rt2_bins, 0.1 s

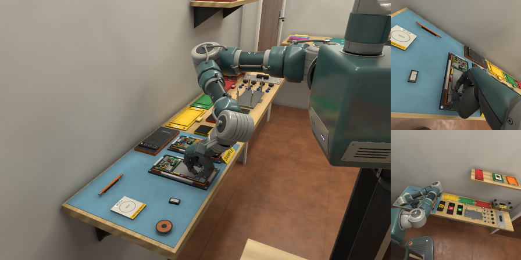R 385 -54 820, 0 -1 -100, 79 -61 0, 0, tips 18 35 106, 19 56 108, 7 45 65, -10 42 57, -22 41 52. Base. Camera 332 595 1325, 8 -87 -48, -100 -9 0

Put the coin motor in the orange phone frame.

0 128 128 127 128 128 128 255 128 128 128 128 128 128 128 128 128 128 128 128 128 128 128 128 128 128
